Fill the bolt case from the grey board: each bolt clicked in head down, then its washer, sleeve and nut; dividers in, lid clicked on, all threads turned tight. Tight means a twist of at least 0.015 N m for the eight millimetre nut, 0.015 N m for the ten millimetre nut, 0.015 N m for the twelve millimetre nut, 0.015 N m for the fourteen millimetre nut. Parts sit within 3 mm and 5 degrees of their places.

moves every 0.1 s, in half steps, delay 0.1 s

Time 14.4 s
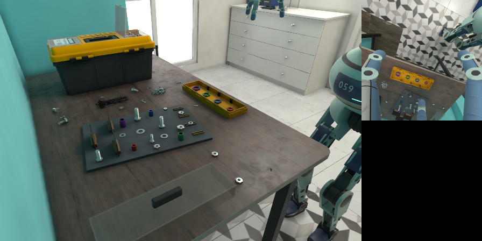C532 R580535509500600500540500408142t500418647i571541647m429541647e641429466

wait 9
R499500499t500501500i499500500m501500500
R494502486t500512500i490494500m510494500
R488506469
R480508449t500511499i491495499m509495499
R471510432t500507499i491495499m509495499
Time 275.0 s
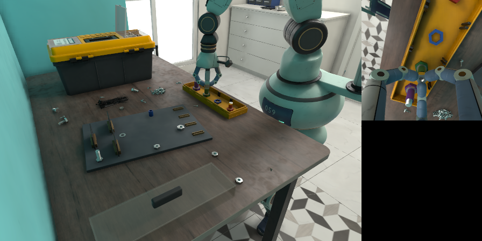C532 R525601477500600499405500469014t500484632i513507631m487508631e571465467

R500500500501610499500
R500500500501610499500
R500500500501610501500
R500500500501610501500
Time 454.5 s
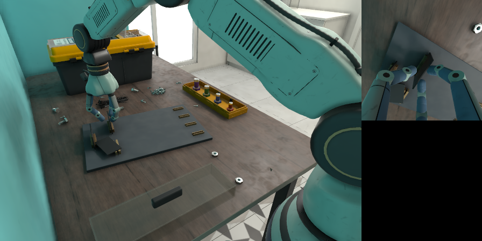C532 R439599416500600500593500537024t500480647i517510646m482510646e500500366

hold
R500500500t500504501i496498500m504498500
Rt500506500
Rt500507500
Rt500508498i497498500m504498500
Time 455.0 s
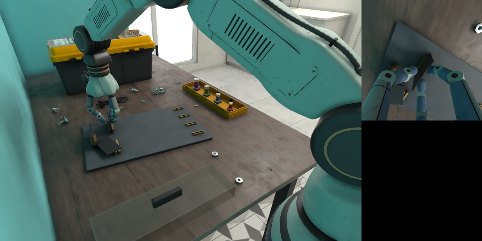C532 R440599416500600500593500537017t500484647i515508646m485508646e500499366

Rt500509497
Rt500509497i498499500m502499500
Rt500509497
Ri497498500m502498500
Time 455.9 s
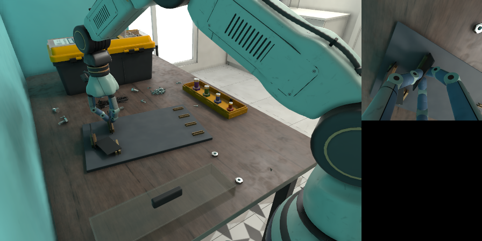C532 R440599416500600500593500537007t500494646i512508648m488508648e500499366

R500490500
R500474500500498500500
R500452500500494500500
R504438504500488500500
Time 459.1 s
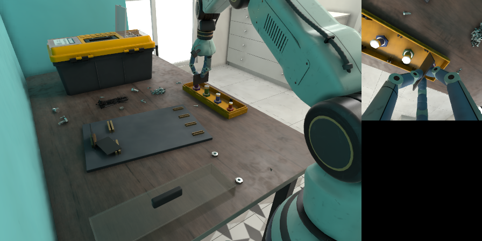C532 R521590485496600508447491584007t500495646i512508648m488508648e539504398

R500514500500500500500
hold
hold
hold
R500500497503500491500
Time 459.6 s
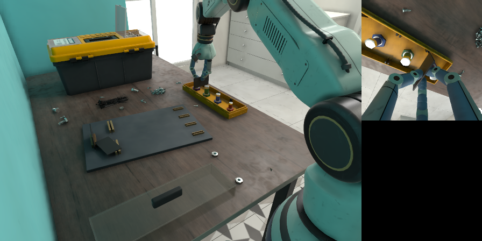C532 R521592485496600508447491584007t500495646i512508648m488508648e539505398

R500500497503502486500
R499502496503502489500
R499506499501500496500
R500508500
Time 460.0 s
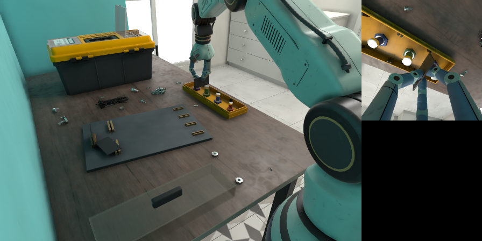C532 R521593485503599510447493585007t500495646i512508648m488508648e537505397

R500508500
R497504497
R496502496
R497502497
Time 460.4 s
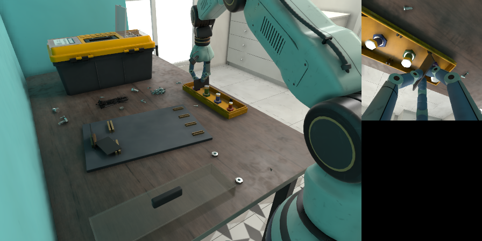C532 R521594484503599510447493585007t500495646i512509648m488508648e536505397

R500504500
R501508501499500501500
R501510501
R503512503497500506500
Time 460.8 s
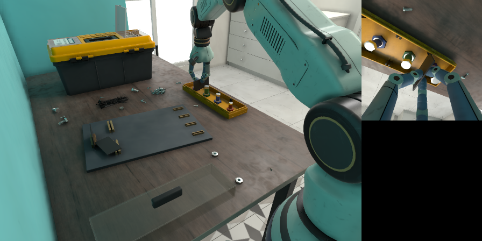C532 R521595484503599510447493585007t500495646i512509648m488508648e536506397

R503514503496500507500
R504516501496500507500
R503516500497500506500
R501510501497500503500
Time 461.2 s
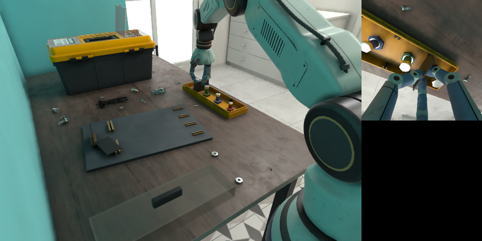C532 R522598485498600507447493585007t500495646i512509648m488508648e538508399

hold
hold
hold
Rt500507497i499496499m501496499
Rt500500499i499500500m501500500
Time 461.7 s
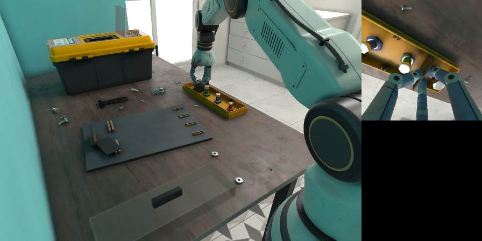C532 R522599485497600506447493585008t500495646i512509648m488509648e538509400

R500500503t500498500i502501500m498501500
R499500504t500496500i504502500m496502500
R499492504t500487500i509504499m491504499
R497482503t500485500i508503499m492503499
R499474501t500490500i503500499m497500499
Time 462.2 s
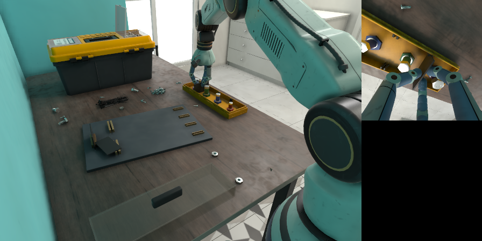C532 R521598485497600506447493585021t500486646i517512647m483512647e538509400

R499468499i499498500m501498500
R487466487500496500500t500501500i498498500
R473470473500490500500
R453478454500480500500
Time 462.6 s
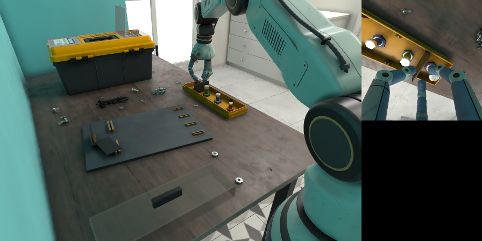C532 R519591484497600506446493584026t500480646i518511647m482511647e537504397

R439488437499472499500
R430494428499468499500
R424496426499466499500
R423498424499466499500
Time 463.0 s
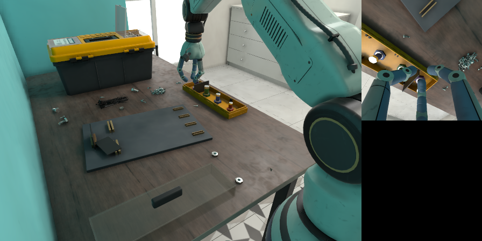C532 R508589472496600506431494573025t500480646i518511647m482510647e532497390

R426500424499466499500
R427500426499466499500
R426500424497466497500
R424500426499468499500
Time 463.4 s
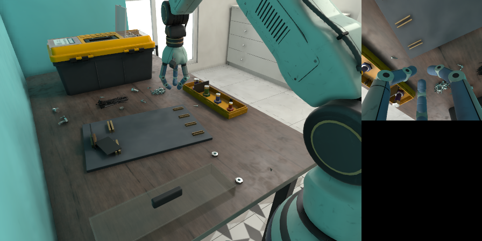C532 R491589456497600504415495552025t500480646i518511647m482510647e525490380

R424500426499468499500
R426500424499466499500
R426500427499466499500
R426500427499466499500
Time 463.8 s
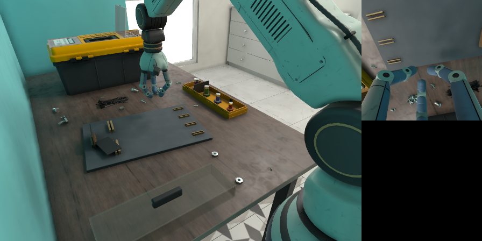C532 R474589439498600503404497529025t500480646i518511647m482510647e518487372

R426500424499466499500
R426498424499468499500
R424498426497468500500
R424500426497466500500
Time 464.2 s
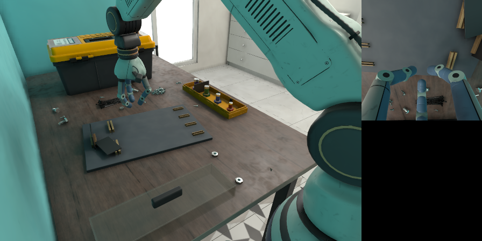C532 R458589423498600502400498504025t500480646i518511647m482510647e512487365

R426502427499466499500
R430502431499470499500
R436504437499472499500
R447508445499476499500
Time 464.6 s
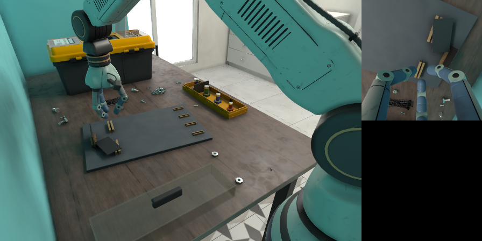C532 R442589407499600501402499480025t500480646i518511647m482510647e505489359

R456510457500480500500
R471514472499486501500
R484514485499490501500
R493508493
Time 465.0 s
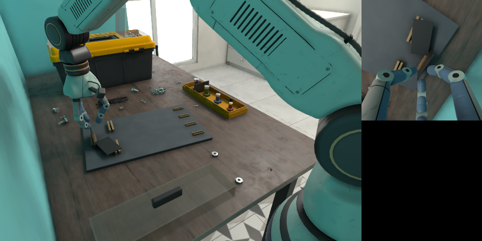C532 R432591397500600500406500465025t500480646i518511647m482510647e499492356

R499504499
hold
hold
R500514500500502500500
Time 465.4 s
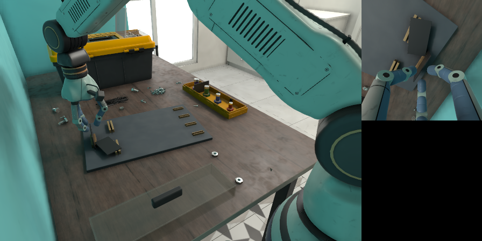C532 R431592397500600500407500463025t500480646i518511647m482510647e499493356

R500530500500504500500
R500532500
R501524501
R501514501
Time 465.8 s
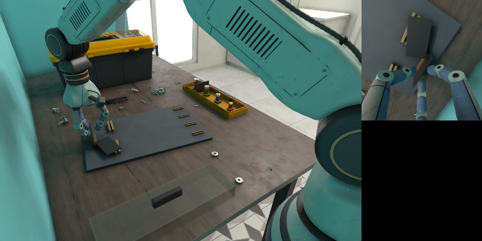C532 R431597397500600500406500465025t500480646i518511647m482510647e498495356

hold
hold
hold
Rt500506500i496498500m504498500
hold
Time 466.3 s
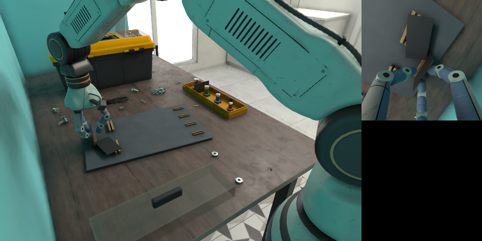C532 R431599397500600500406500465024t500480646i518511647m483510647e497496357

Rt500506500i496497500m504497500
Rt500507499i496497500m504498500
Rt500508498
Rt500509498
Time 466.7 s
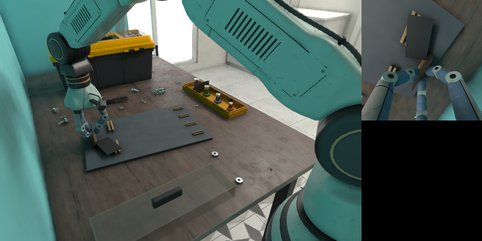C532 R431599397500600500407500465011t500489646i513507647m487508647e497496357

Rt500509497i499499499m501499499
Rt500508497i498498498m501497498
Rt500509496i498497498m501495498
Rt500509496i497495497m502493497
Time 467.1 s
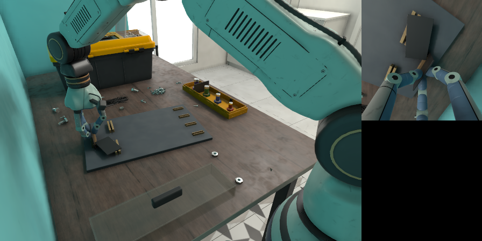C532 R431599397500600500406500465008t500494645i512509647m488509647e497496357

Ri497493497m502491497
Ri497491497m504490497
R499498499
R499488499
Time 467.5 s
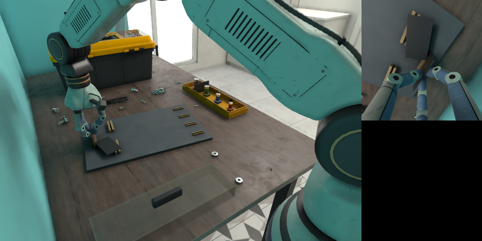C532 R431599397500600500407500465008t500494646i512508647m488508647e497496357

R500474500
R503452503500504500500
R507436507500510500500
R533440524500520500500
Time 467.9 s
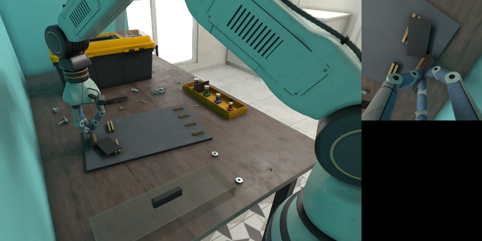C532 R431593397500600500406500466007t500494646i512508647m488508647e499493356

R560454542500528500500
R575472554501532501500
R581488560501532501500
R583496561501532501500
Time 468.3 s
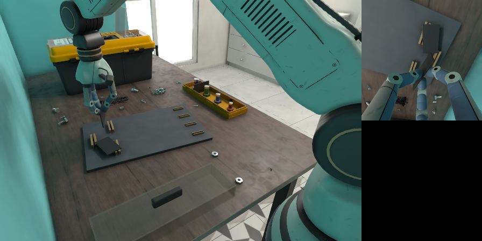C532 R445582406498600501401499487007t500494646i512508647m488508647e509484358

R583498561501532501500
R583500561501532501500
R583500561501532501500
R583500561501532501500
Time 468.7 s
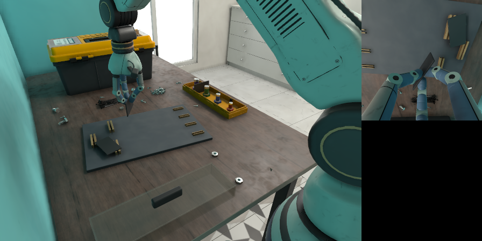C532 R461582418497600502400497508007t500494646i512508647m488508647e515481360

R584500560500532500500
R584500560500532500500
R584500560501532501500
R583500561501532501500
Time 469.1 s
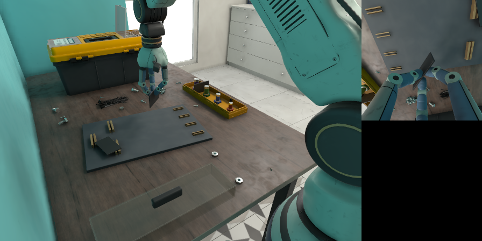C532 R481582433496600503406496535007t500494646i512508647m488508647e524479366

R583500561501532501500
R581500560501532501500
R583500561501532501500
R581500560501532501500
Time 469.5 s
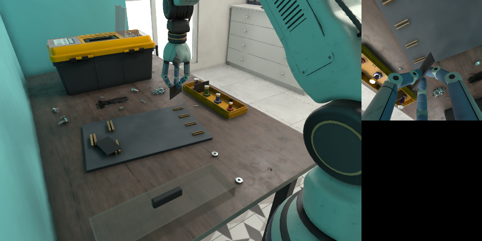C532 R497582445495600504416494554007t500494646i512508647m488508647e529479371

R581502560501532501500
R583502561503532500500
R583506559501532501500
R575512554501530501500
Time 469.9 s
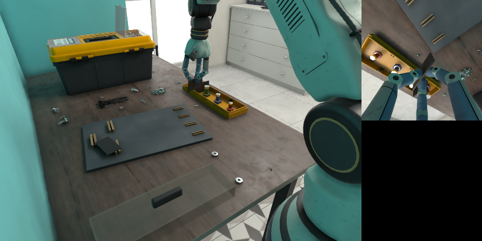C532 R518582460495600506434492575007t500494646i512508647m488508647e538483380

R565520548501526501500
R547530535503518500500
R527538521501512499500
R511534508
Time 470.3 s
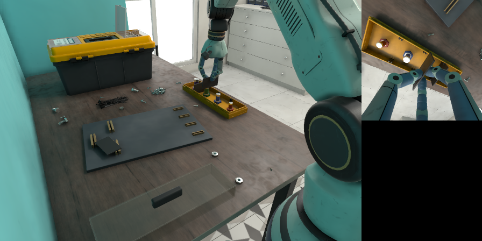C532 R530587468495600507447491584007t500494646i512508647m488508647e541487386

R503526503
R500512500
hold
hold
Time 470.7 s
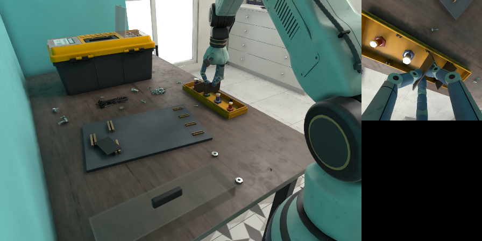C532 R531592469496600508449491586007t500494646i512508647m488508647e542490388

R497502500500498489500
R497502500500498480500
R497504500498498484500
R500506500
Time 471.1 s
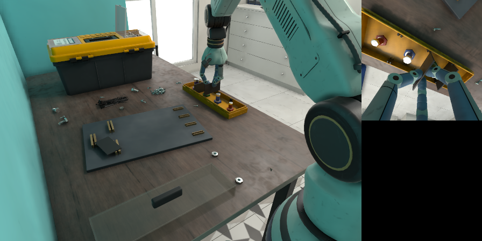C532 R531593469503600507448495585007t500494646i512508647m488508647e540490388

R500506500
R499506499
R496504499
R496502499
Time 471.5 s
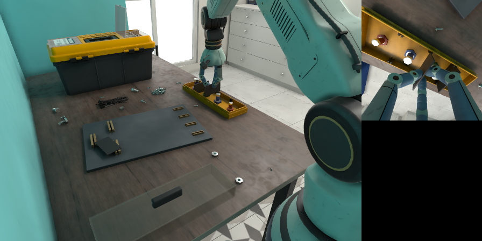C532 R531594469506600507447497585007t500494646i512508647m488508647e539492389

R499502499
R500504500
R500506500499500501500
R501510501
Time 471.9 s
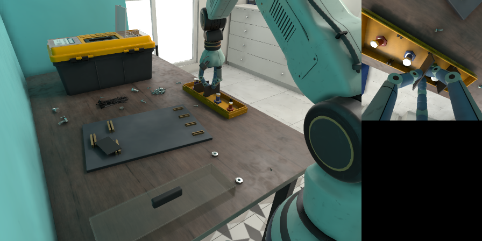C532 R531595469506600507447497585007t500494646i512508647m488508647e538492389

R504514501499500504500
R504516501496500507500
R504516501494500509500
R503514503496500507500
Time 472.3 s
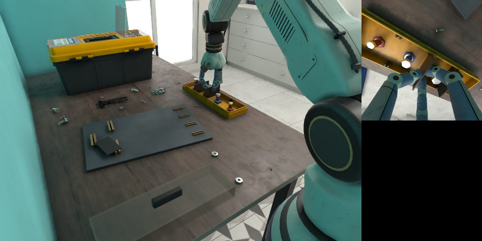C532 R531598469502600504447497585007t500494646i512508647m488508647e540494391

R501508501
hold
hold
Rt500505498i500499500m500499500
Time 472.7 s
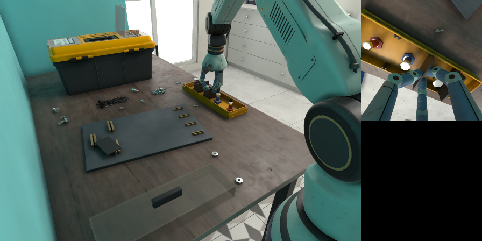C532 R531599470500600503447497585007t500494646i512508647m488508647e540495392

Rt500501500i499500500m501500500
R500502500t500498500i502501500m498501500
Rt500495500i504501500m496501500
Rt500489499i507502499m493502499
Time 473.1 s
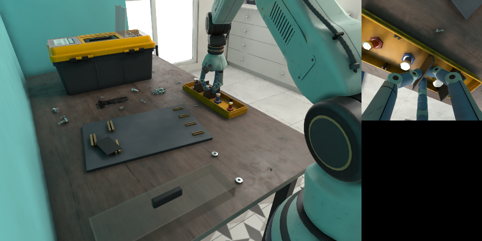C532 R531599470500600503447497585012t500491646i513510647m487509647e540495392

Rt500489500
Rt500493501i502500500m499500500
Rt500498501i498498500
R499500501m502498500
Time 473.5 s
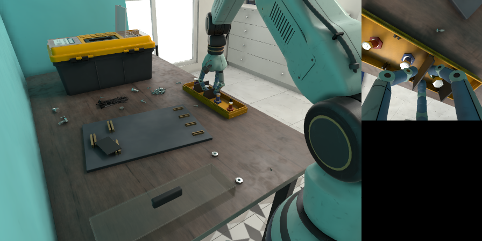C532 R531599470500600503447497585024t500482646i518511646m482511647e540495392

R499500504
R499494504
R497486503
R499478501
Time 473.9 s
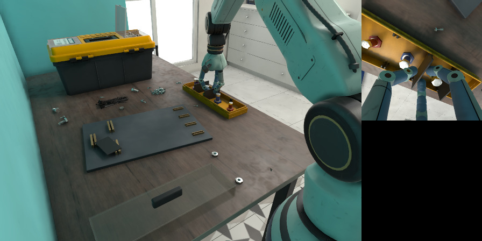C532 R531598470500600503447497585020t500482647i516509646m484509647e540495392

R500472500
R501470499
R501472499
R503476497497500500500
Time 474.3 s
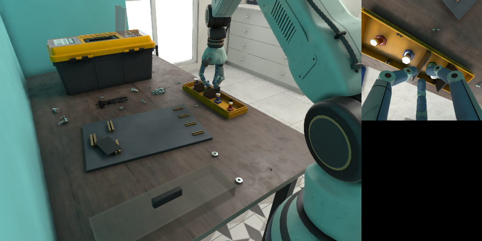C532 R531593470500600503447497585020t500482647i516509646m484509647e541493390

R503480497494500500500
R501486499494500500500
hold
R500498500
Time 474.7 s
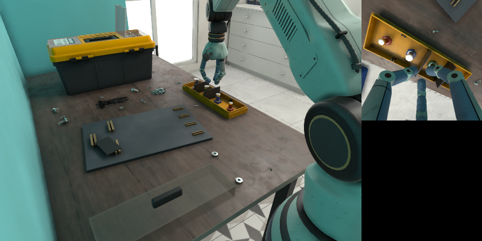C532 R532589470500600500447500585020t500482647i516509646m484509647e541492390

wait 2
Rt500497501i503502502m498502501
Rt500482505i516509505m485509505
Rt500459505i536521505m465521505
Rt500447500i547527500m453527500
Rt500454495i541524495m459524495
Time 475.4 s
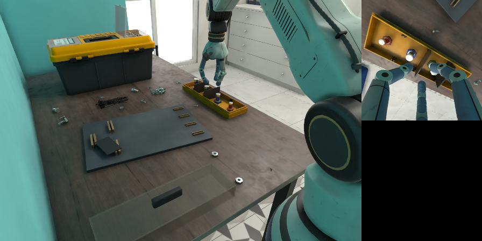C532 R532589470500600500447500585072t500454653i538522652m463522653e541492390

hold
hold
hold
hold
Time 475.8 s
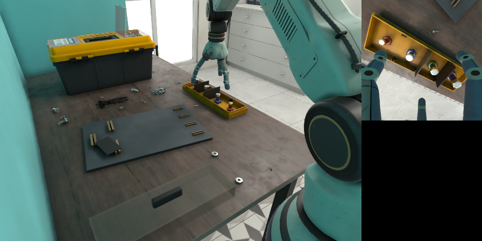C532 R532589470500600500447500585142t500419647i569540647m431540647e541492390

hold
hold
hold
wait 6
R486500486500506500500t500506500i495497500m505497500
